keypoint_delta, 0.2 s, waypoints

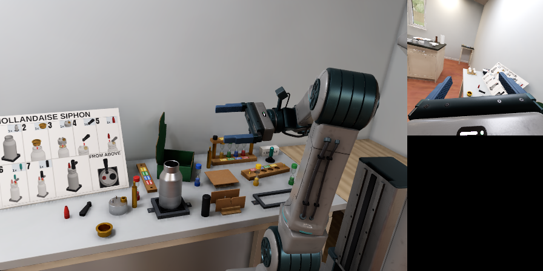R 76 314 861, -98 7 -16, -18 -35 92, 110. Base. Camera 689, 3 38 93, 100 -7 0

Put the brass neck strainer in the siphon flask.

R494503500493489536506518463
